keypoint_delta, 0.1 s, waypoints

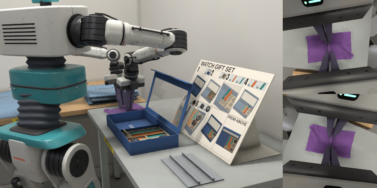R -80 431 1493, -12 97 20, 85 0 53, 3. L -114 431 1547, 12 97 -19, -85 0 -53, 7. Base. Camera 447, -1 23 97, 100 4 0

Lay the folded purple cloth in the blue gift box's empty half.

R500471500497501495505501500 L499471501504500502496500498 B499500500
